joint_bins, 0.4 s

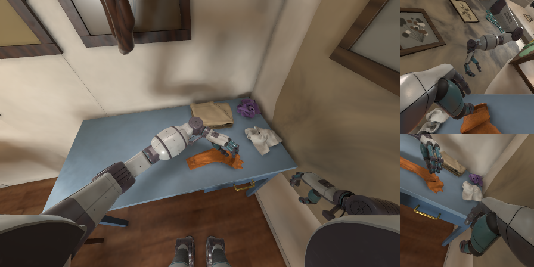R joints -32 17 38 139 45 -73 -13, 270 -445 902, 0 1 -100, 100 3 0, 46, tips 21 25 153, 30 91 155, 6 91 155. L joints 42 19 -56 82 116 -71 -86, 473 -166 880, -30 -58 -76, 34 68 -65, 26, tips 22 -35 153, 30 -81 154, 6 -81 154. Torso joints 568. Base. Head 0 52. Camera 103 0 1541, 61 0 -79, 0 -100 0

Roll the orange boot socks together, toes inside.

128 128 128 128 128 128 128 99 128 128 128 128 128 128 128 128 128 146 134 110 152 91 140 170 56 128 128 128 128 128 128 128 128 128 128 128 128 128 128 128
